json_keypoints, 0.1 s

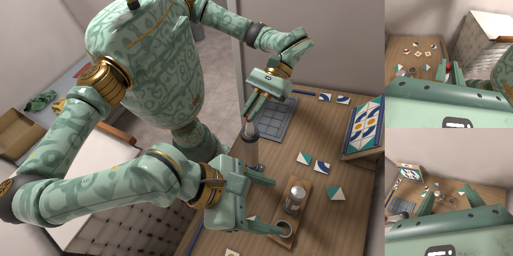R 533 -343 461, 69 28 -66, 38 -92 1, 71. L 413 -113 405, -33 -79 -51, -92 39 -1, 15. Base. Camera 546 -448 843, -48 43 -77, 85 46 -27
{"right": {"points": [449.8, -376.6, 540.5, 515.8, -300.7, 460.7, 550.6, -385.1, 461.4]}, "left": {"points": [452.1, -17.6, 466.5, 397.0, -106.2, 404.8, 428.9, -119.5, 405.1]}, "base": [0.0, 0.0, 0.000]}

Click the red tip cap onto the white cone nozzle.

{"right": {"points": [451.8, -377.3, 539.8, 517.6, -301.3, 459.9, 552.5, -385.7, 460.5]}, "left": {"points": [453.3, -18.3, 466.1, 404.9, -109.7, 404.4, 423.3, -117.4, 404.6]}, "base": [0.0, -0.1, 0.000]}
